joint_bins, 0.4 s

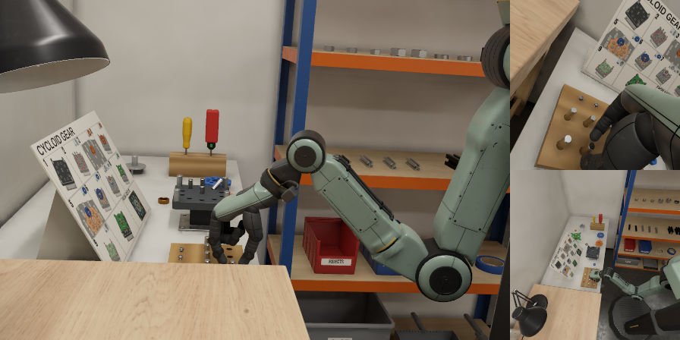R joints -65 6 128 -4 -96 4, 276 436 49, 1 0 -100, 51 86 0, 10, tips 19 35 148, 21 77 150, 8 53 89, -13 49 79. Torso joints 538. Base. Camera -629 715 487, 91 -31 -26, -31 -95 7

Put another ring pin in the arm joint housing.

128 126 126 128 131 128 14 128 131 128 128 126 128 128 128 128 128 128 128 128 128 128 128
